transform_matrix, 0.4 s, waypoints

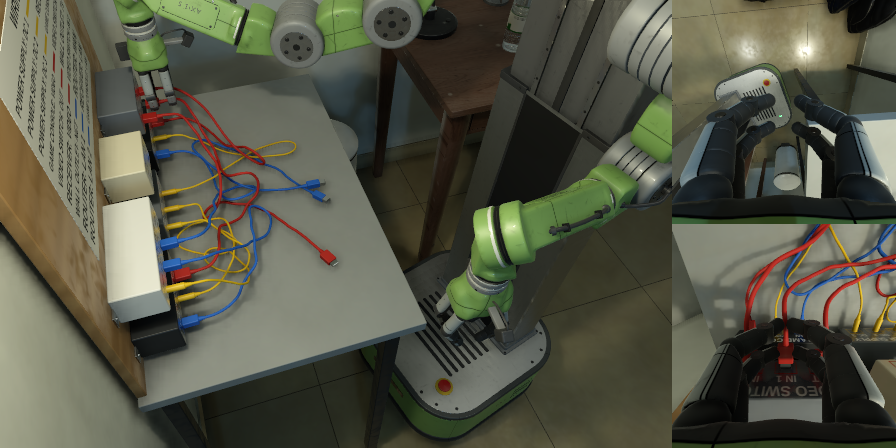R 507 -512 147, -1 0 -100, 25 97 0, 1, tips 19 -6 147, 18 11 147, -18 16 146, -18 -13 145. L 278 197 51, 0 0 -100, 94 -35 0, 20, tips 18 18 147, 18 -18 147, -18 -18 147, -18 18 147. Base. Camera 686 432 841, -34 -53 -78, -84 54 0
right matrix: -0.969 0.245 -0.007 0.507 0.245 0.969 -0.001 -0.512 0.006 -0.003 -1.000 0.147; gripper: 0.001; thumb: 0.019 -0.006 0.147; index: 0.018 0.011 0.147; middle: -0.018 0.016 0.146; ring: -0.018 -0.013 0.145
left matrix: 0.354 0.935 0.003 0.278 0.935 -0.354 -0.004 0.197 -0.003 0.004 -1.000 0.051; gripper: 0.020; thumb: 0.018 0.018 0.147; index: 0.018 -0.018 0.147; middle: -0.018 -0.018 0.147; ring: -0.018 0.018 0.147
base: 0.000 0.000 0.000

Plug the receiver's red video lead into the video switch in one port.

right matrix: -0.970 0.245 -0.005 0.514 0.245 0.970 -0.002 -0.514 0.005 -0.003 -1.000 0.148; gripper: 0.000; thumb: 0.019 0.037 0.110; index: 0.018 -0.045 0.092; middle: -0.018 -0.039 0.097; ring: -0.018 0.039 0.098
left matrix: 0.354 0.935 0.002 0.278 0.935 -0.354 -0.005 0.197 -0.004 0.004 -1.000 0.051; thumb: 0.018 0.017 0.147; middle: -0.018 -0.017 0.147
